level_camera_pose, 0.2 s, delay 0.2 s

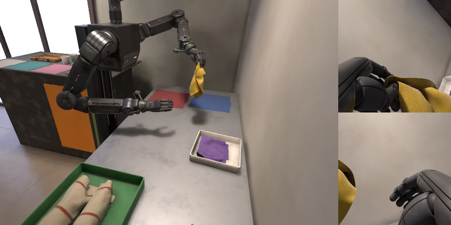R 9 422 879, 83 26 49, 55 -48 -68, 39, tips 13 14 104, 18 65 105, 3 66 105, -11 66 102, -23 68 92. L 167 262 1003, 25 85 -46, -40 53 75, 0, tips 18 -56 95, 18 -65 106, 4 -36 103, -11 -38 102, -23 -40 91. Base. Camera 1383, 1 48 88, 100 -3 0
R502605470583526549555452432039t500500500i500500500m500500500r500500500l500500500 L542565501525585454460553575000t500500500i500500500m500500500r500500500l500500500 B500500500

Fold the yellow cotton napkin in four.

L540566497515587453476550583000t498496497i500506499m500502499r500499500
